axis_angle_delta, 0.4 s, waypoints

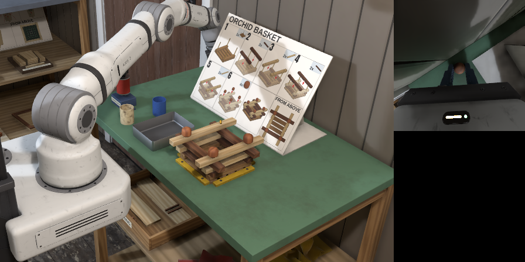R 793 312 18, 31 -18 -93, -46 -89 1, 25. Base. Camera -320 -975 828, 52 68 -53, 81 -59 3

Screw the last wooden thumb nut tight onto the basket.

position: -3.4 4.5 14.8; rotation: 0.02 -0.04 1.00 8.6; gripper: 0.1
base: 0.0 0.0 0.0
